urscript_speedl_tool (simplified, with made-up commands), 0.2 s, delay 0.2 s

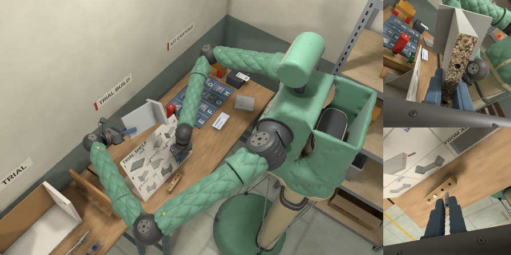R -9 1588 945, -10 99 -12, 86 14 50, 8. L -237 1355 969, 80 22 55, 58 -50 -64, 16. Base. Camera 2596, 3 81 59, 100 -4 0

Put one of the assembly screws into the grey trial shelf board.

right: speedl(in_tool([0.090, 0.030, -0.218, 0.47, -0.19, 0.08]), a=5)
right: rq_move(255)
left: speedl(in_tool([-0.001, 0.000, -0.002, 0.00, 0.00, 0.00]), a=5)
left: rq_move(255)
set_base([0.000, 0.000, 0.00])
